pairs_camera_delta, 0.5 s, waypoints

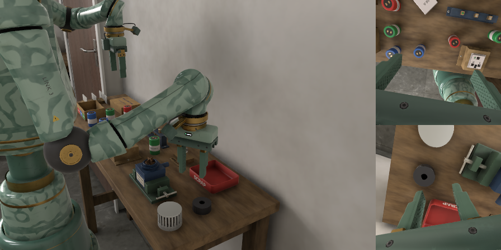R 11 112 782, 0 92 38, -90 -17 40, 44. L -250 -195 1126, 1 92 39, 46 35 -82, 110. Camera 510, 0 -92 -39

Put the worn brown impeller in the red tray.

R: position x=-97 y=-42 z=+64 rotation rx=-0.4 ry=+47.7 rz=+20.0 | L: position x=-1 y=+0 z=+0
